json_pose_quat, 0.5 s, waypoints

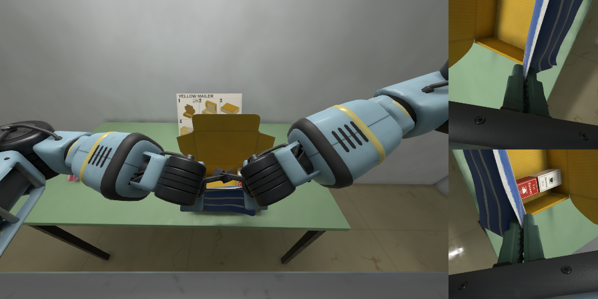R 371 -72 1052, 50 0 -86, 86 0 50, 4. L 368 72 1047, 49 0 -87, -87 0 -49, 3. Base. Head 0 42. Camera 110 -1 1439, 74 0 -67, 0 -100 0
{"right": {"position": [0.371, -0.072, 1.052], "rotation": [0.183, 0.683, 0.683, 0.186], "gripper": 0.004}, "left": {"position": [0.368, 0.072, 1.047], "rotation": [0.182, -0.684, 0.683, -0.180], "gripper": 0.003}, "base": [0.000, 0.000, 0.000], "head": [0.000, 0.732]}

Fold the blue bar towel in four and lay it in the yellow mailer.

{"right": {"position": [0.370, -0.072, 1.052], "rotation": [0.184, 0.683, 0.683, 0.185], "gripper": 0.006}, "left": {"position": [0.368, 0.073, 1.048], "rotation": [0.182, -0.685, 0.682, -0.180], "gripper": 0.000}}
